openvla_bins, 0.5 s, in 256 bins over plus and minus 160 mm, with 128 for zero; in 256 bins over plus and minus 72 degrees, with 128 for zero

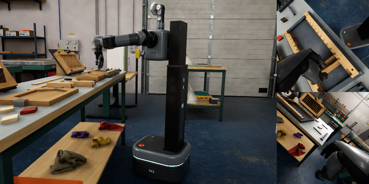R 96 -370 2559, -2 99 16, -100 -2 -4, 52, tips 17 12 124, 27 81 125, 6 81 125, -16 81 121. L -327 -221 1951, -6 87 -50, -6 -50 -87, 15, tips 16 -32 123, 25 -63 124, 6 -62 125, -13 -42 61. Base. Camera 1051, 2 -99 -17

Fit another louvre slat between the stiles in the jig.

128 128 128 128 128 128 139 128 128 128 128 128 128 128 128 128 128 128 128 128 148 38 157 129 126 39 128 128 128 128 128 128 128 128 128 128 128 131 128 128 128
